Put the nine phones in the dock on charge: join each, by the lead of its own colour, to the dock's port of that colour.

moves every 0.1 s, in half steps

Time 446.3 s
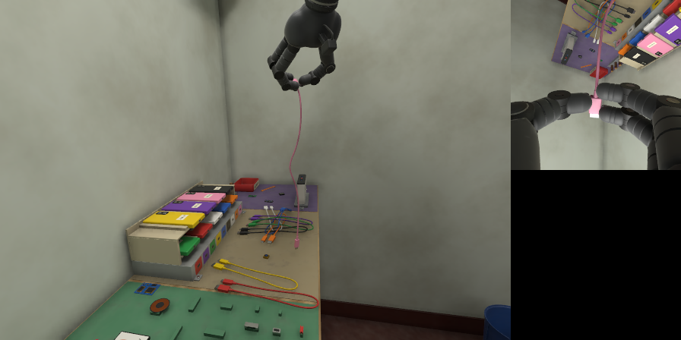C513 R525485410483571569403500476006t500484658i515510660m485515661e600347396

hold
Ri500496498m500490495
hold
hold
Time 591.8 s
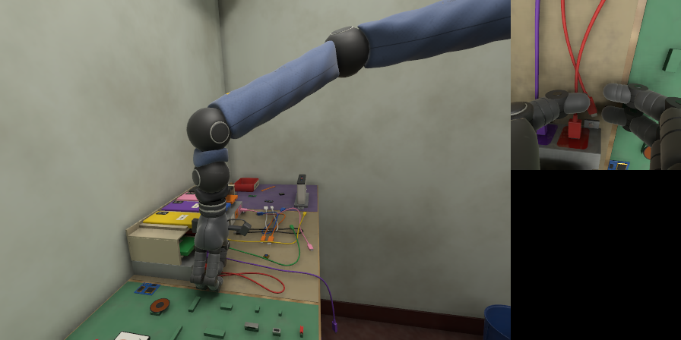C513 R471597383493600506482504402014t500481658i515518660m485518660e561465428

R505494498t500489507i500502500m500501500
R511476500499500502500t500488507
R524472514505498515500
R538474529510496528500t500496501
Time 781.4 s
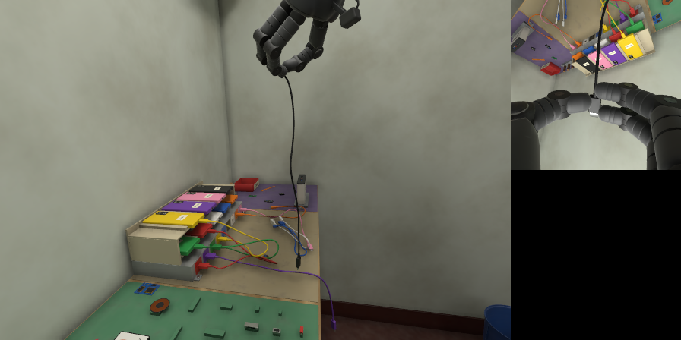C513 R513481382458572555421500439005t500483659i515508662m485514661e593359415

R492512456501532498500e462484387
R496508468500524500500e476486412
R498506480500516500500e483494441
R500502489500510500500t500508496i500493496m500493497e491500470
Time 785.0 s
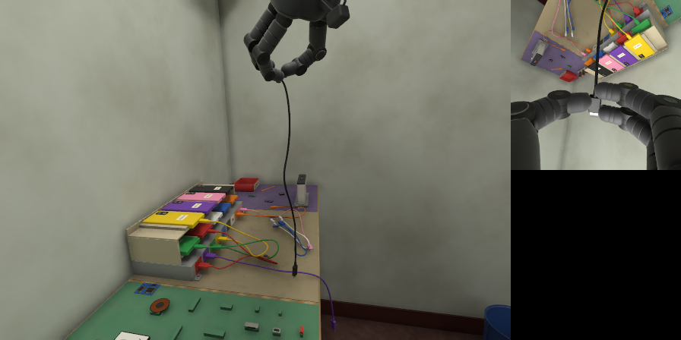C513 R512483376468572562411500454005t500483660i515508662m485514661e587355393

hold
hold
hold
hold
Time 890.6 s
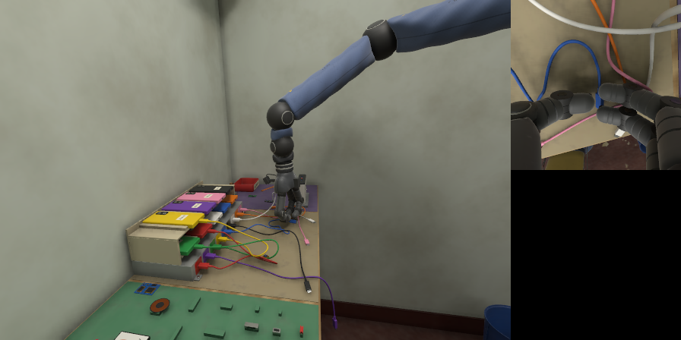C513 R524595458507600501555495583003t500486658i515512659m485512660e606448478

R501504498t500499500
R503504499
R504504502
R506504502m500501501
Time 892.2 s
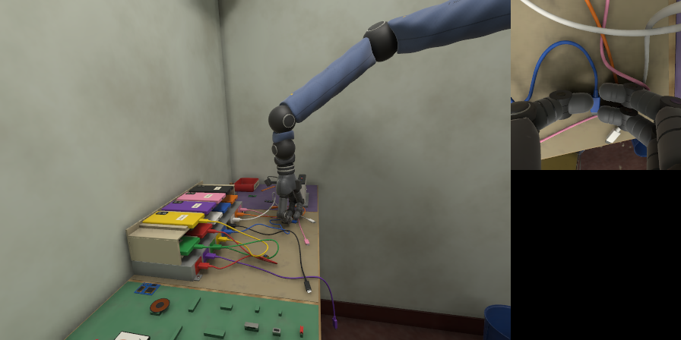C513 R526597460507600501551495586005t500485659i515513660m485513660e607449479

R502498501500494500500
hold
R501500498500498500500
Rt500501500
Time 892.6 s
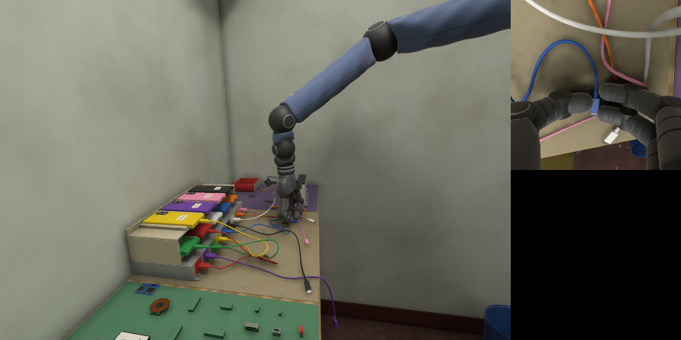C513 R526597461507600501548495587005t500485659i515513660m485513660e607449479

R501498498
hold
hold
hold
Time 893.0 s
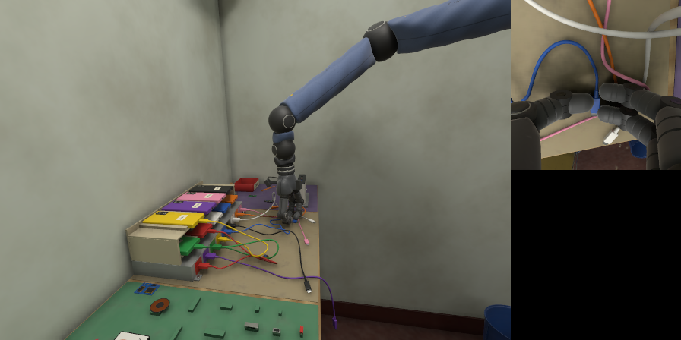C513 R526597461507600501549495587005t500486659i515513660m485513661e607449479

R501498498497500501500
R501498498495500502500
R503500499493500501500m500500499
R501500498493500501500
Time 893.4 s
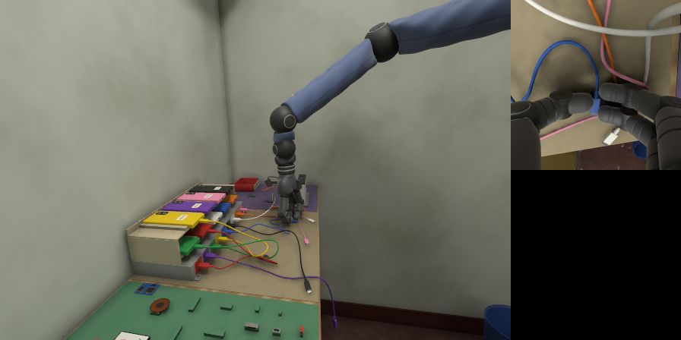C513 R526598461506600497549500587005t500486659i515513660m485513660e609449480

R501500498
hold
hold
Ri500496500
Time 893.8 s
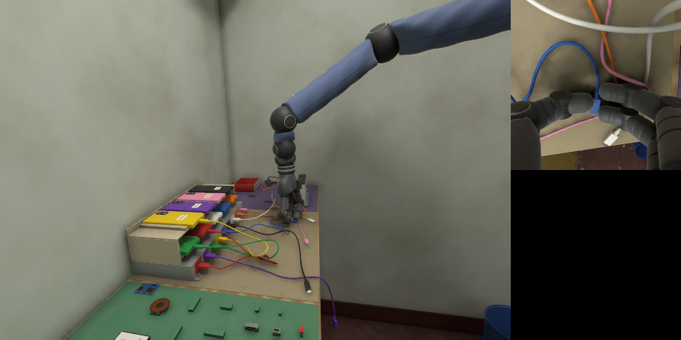C513 R526598461506600496549501587005t500486658i515513660m485513660e609450481

Ri500495500
Ri500495500
Ri500500499
R501496498t500504498i500498498m500497499
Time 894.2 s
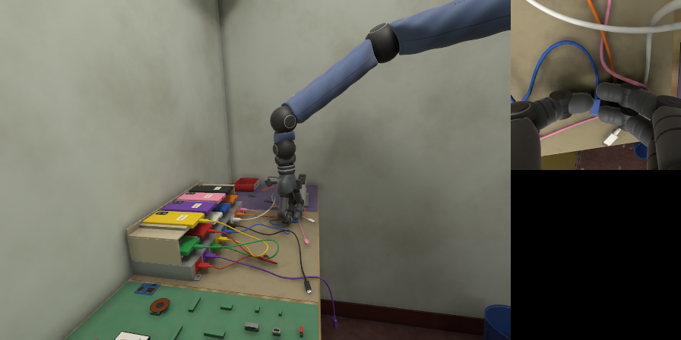C513 R526598461506600496549501587004t500486658i515510660m485513660e609450481

R501482498i500497498
R501466498499500497500t500504498
R501458498t500505498i500496498m500496498
R499462497499500497500i500496498m500495498
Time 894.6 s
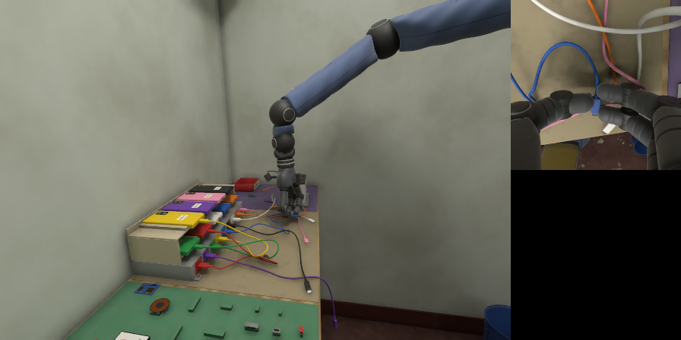C513 R526591461507600495549501587003t500486658i515510660m485514660e610446481

R501476498t500506497i500495497
hold
Rt500507496i500494497m500493497
hold
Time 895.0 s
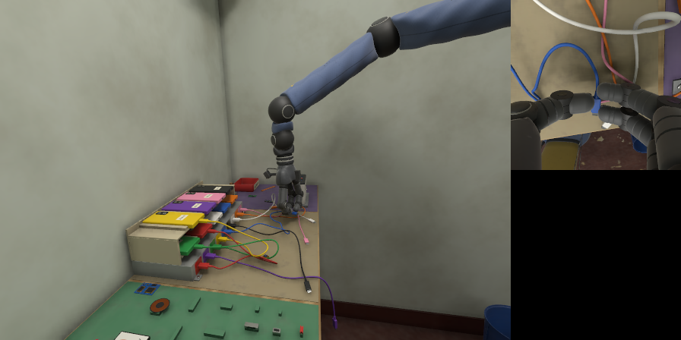C513 R526590461508600495549501587003t500487659i515510661m485514661e610445481

R502494496500502500500
R500482496500518500500t500508495i500493496m500492496
R500470496501536498500e507498505
R500458496499550497500t500509494i500492495m500491495
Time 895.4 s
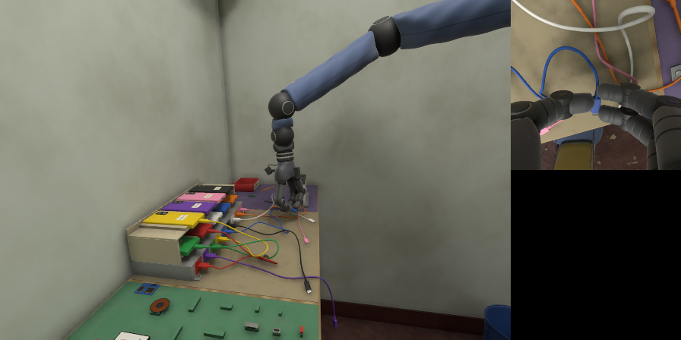C513 R526586461507600493564500577003t500487658i515510661m485514661e612444482

R499452493499556497500
R498452495499560497500
R496456494499560497500t500511494i500491495m500490495
R494460493499560497500
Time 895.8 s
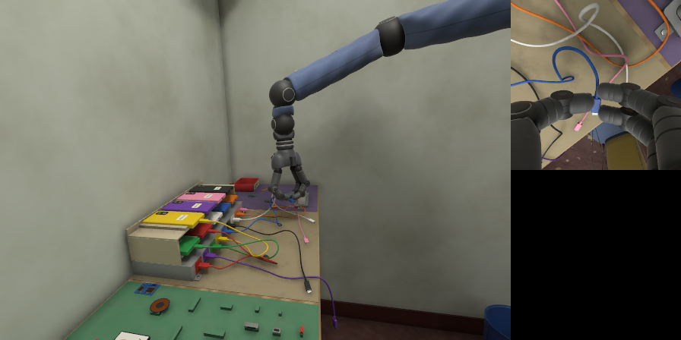C513 R525576460505599489592500540003t500487658i515510661m485514661e617444485

R492466494498562499500t500511493i500490494m500489494
R488476493498560499500
R485484489498560499500t500512492i500489493m500488493
R480490490500560500500
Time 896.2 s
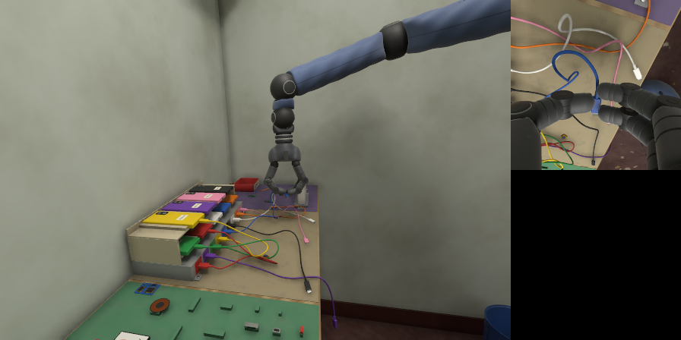C513 R521572458500599487600500494003t500487659i515510661m485514661e621447487

R478496491500560500500t500513492i500488493m500487493
R477498488500560500500
R477498488499560502500t500514491i500487492
R477498488499560502500e496514498
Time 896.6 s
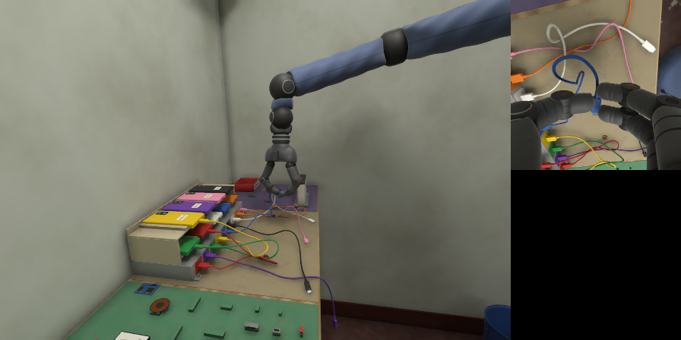C513 R516572457494599488586500449003t500487659i515510661m485514661e622452488

R476500490499560502500t500515490m500486492e494512498
R474498489499560502500e495520496
R476500490499562502500t500516490i500486491m500485492e493526495
R470498490499560502500
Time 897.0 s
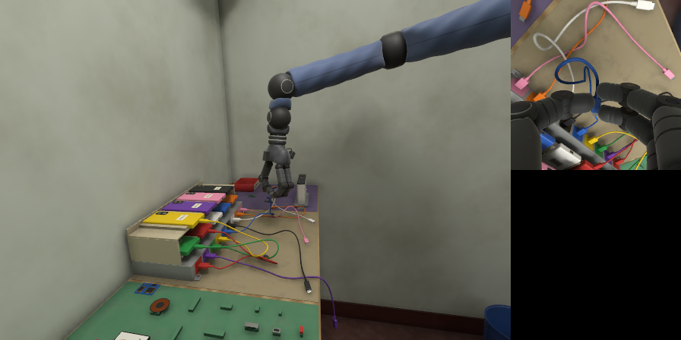C513 R510572455488599492554500416002t500487659i515510661m485514661e621454487

R468510489499558502500t500517489i500485491m500484491
R460510492501556503500
R452512495501552503500t500518488i500484490m500483490
R445516497501548503500
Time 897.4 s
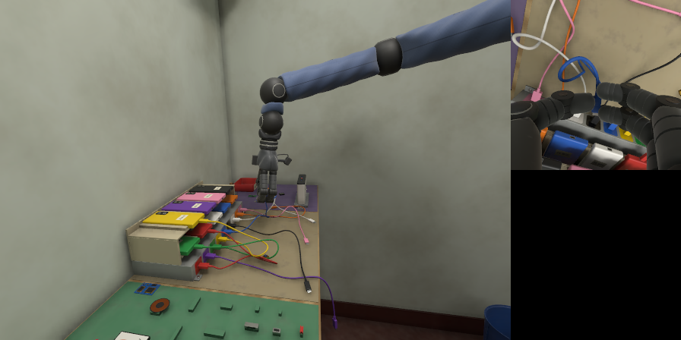C513 R500575455484599497515500401002t500487659i515510661m485514661e615460483

R441520497501548503500
R438520498501544503500t500519487i500483489m500482490
R440518499501538503500
R450512501504524502500e449512461
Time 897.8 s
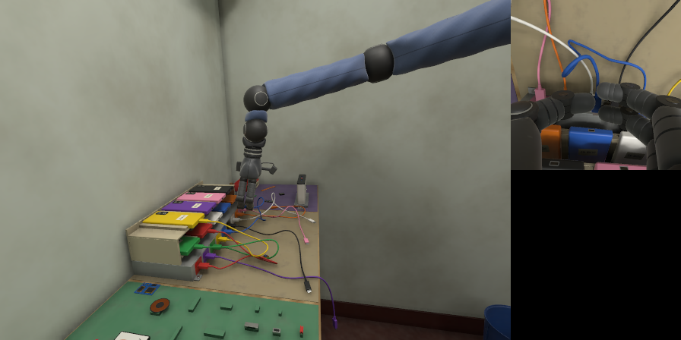C513 R486581456484599502483500401002t500488659i515510662m485514662e604466475

R462506502504510502500
R480500502
hold
hold
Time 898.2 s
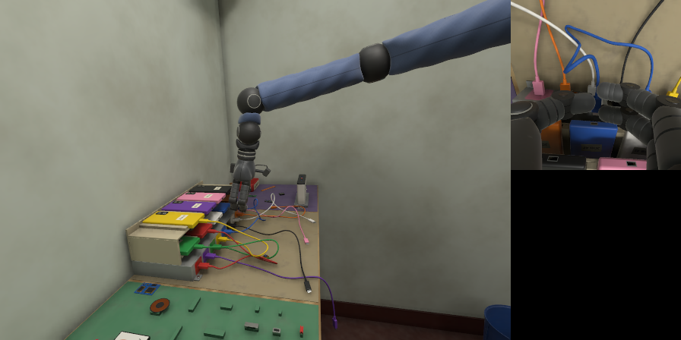C513 R482581456483599504481501402002t500488659i515510662m485514662e599466472

R502496496
R500496496500502500500
hold
hold
hold
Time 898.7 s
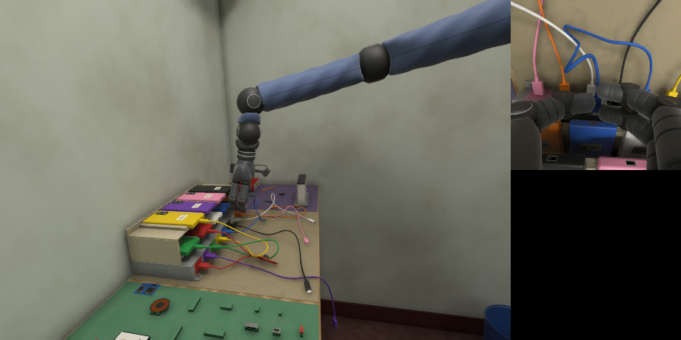C513 R482581456483599504480501402002t500488659i515510662m485514662e599466472

R491498501494500498500
R481498503491500496500
R477496503
R482496501498500499500
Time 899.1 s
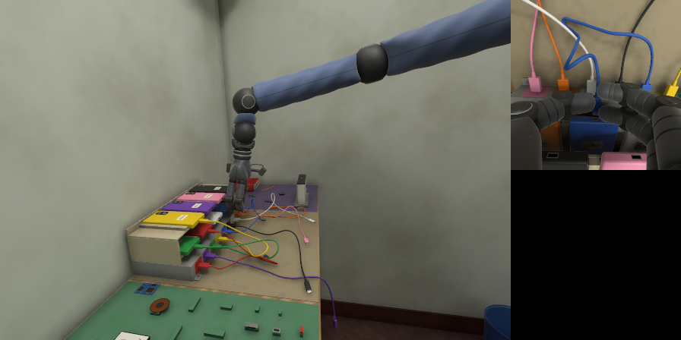C513 R479582457485599499481497402002t500488659i515510662m485514662e595467469

R487496499
R492496499
hold
R496496498
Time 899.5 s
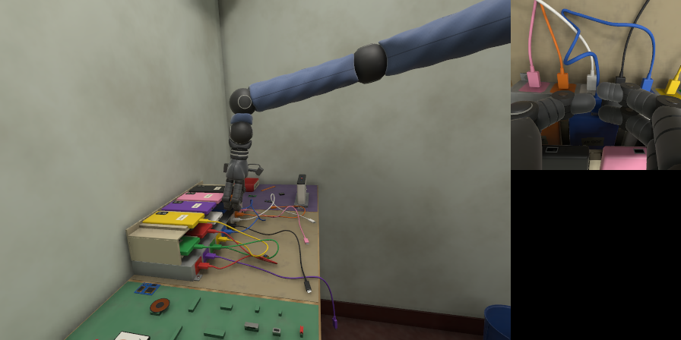C513 R477582457486599499480496402002t500488659i515510662m485514662e594467467

hold
hold
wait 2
R498496499497500501500
R498496499495500502500
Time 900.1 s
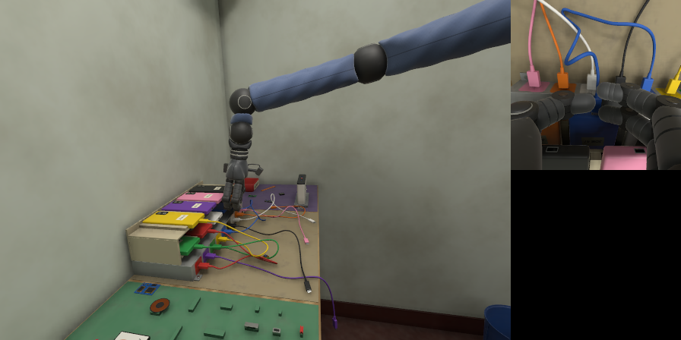C513 R477582458485599498480495402002t500488659i515510662m485514662e594467467

R496496498502500501500
R495496496509500499500
R495496496507500499500
hold
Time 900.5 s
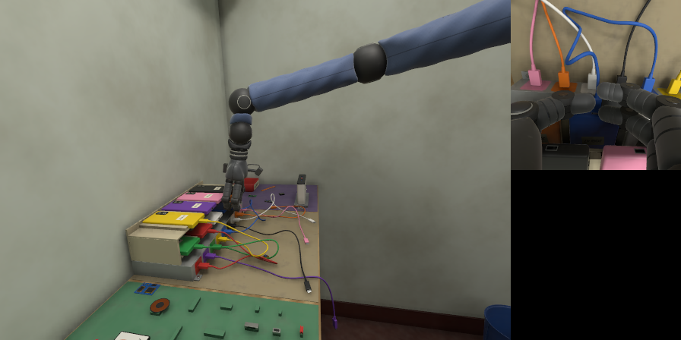C513 R477582458486599501481498402002t500488659i515510662m485514662e593467467

hold
R496496498499500502500
R494498498498500504500
R494498498498500506500
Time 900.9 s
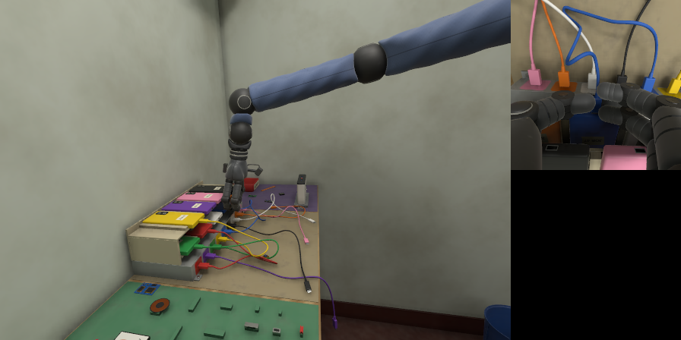C513 R476582458485599500481497402002t500488659i515510662m485514662e593467467

R497496497500500506500
R497496497502500505500
R496496498500500504500
hold
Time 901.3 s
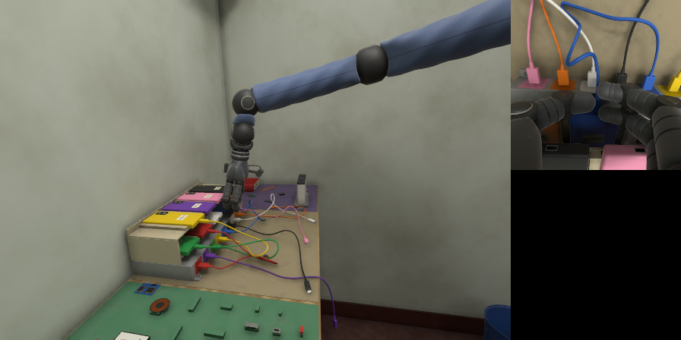C513 R476582458481598500481497402002t500488659i515510662m485514662e596468469

R496494498
Ri500482488m500481488
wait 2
R494496498
R492496499
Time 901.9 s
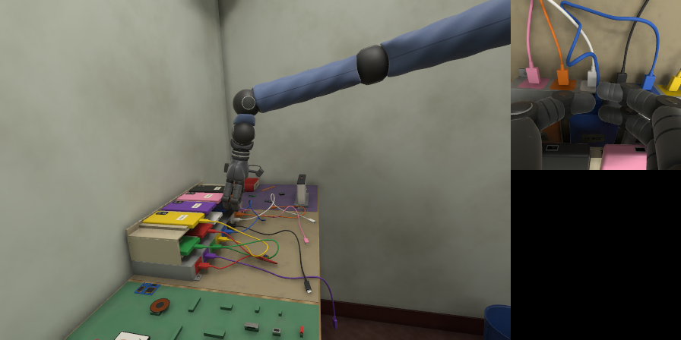C513 R476582458481598500481496402002t500488659i515510662m485514662e596468469

hold
hold
R496494498
R499494497m500481489
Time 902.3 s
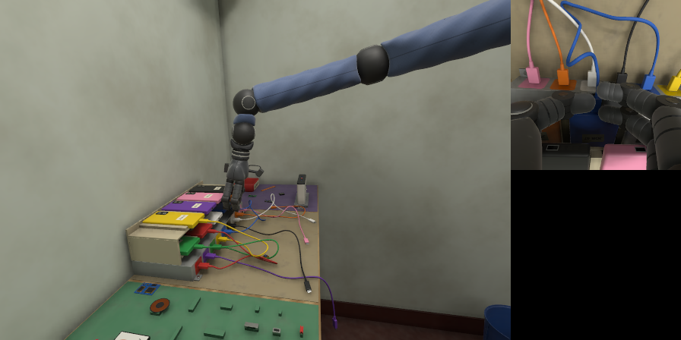C513 R476582458481598500481496402002t500488659i515510662m485514662e596468469

Rt500513491i500489492m500487492
Rt500501497i500500496m500497496
Rt500492500i500508498m500505498
Rt500491501i500510499m500506499
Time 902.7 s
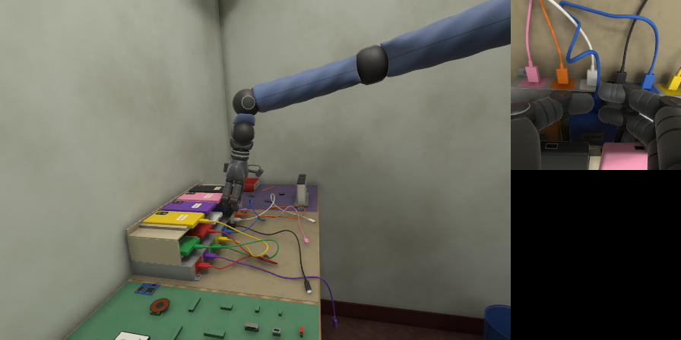C513 R476582458481598500481496402008t500484658i515514659m485515659e596468469

Rt500491501i500509501m500507500
Rt500497500i500504501m500506501
Rm500505501
hold
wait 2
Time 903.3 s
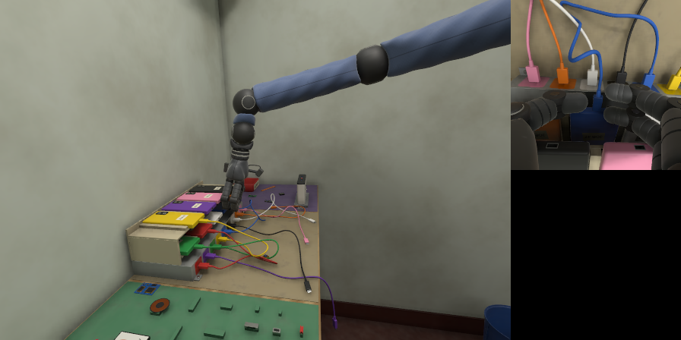C513 R476581458481598500481496402019t500479658i515520660m485521660e596468469

R513482495
R525462493m500501501
R534438492m500498500
R543426490500496500500e529460529
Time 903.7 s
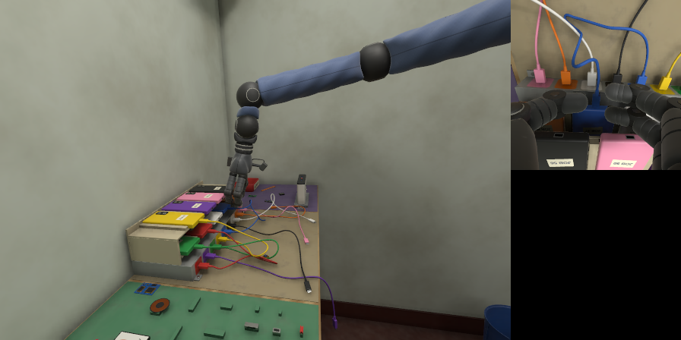C513 R480574457480598500481497402020t500479658i515520660m485522660e601464474

R560434492501476498500
R571448495501456498500
R574478498500440496500
R571504501500428496500
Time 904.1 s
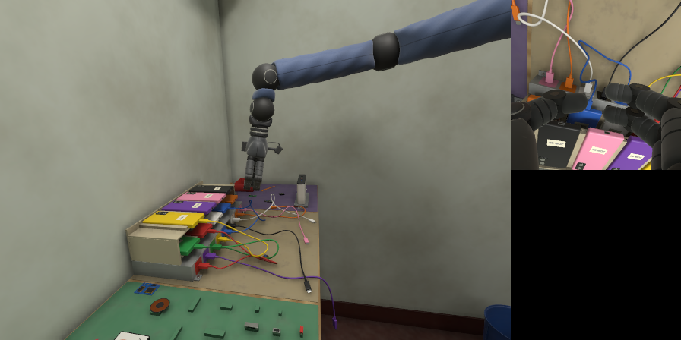C513 R494564456482598496510498401019t500479658i515520660m485520660e613456482

R565518501500426496500
R562518502501428498500
R562518502501428498500e526488515
R565516501501426498500e519486512
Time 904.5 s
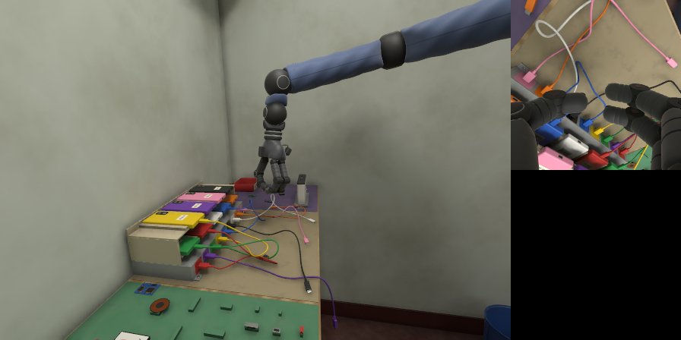C513 R508568456488599488562498421019t500479658i515520660m485520660e621454487

R564516503501426498500e520488510
R562516502500426500500
R566522502503428499500
R562512502502428501500
